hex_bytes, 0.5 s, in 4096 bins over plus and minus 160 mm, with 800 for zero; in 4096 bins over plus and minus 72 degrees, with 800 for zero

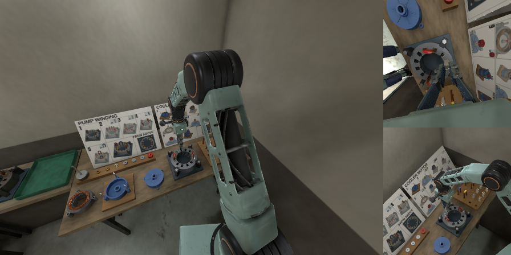R -69 586 512, 0 100 1, -38 -1 92, 13. Base. Camera 696, 0 67 74, 100 0 0

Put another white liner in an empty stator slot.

802801899800800800F3B800800800
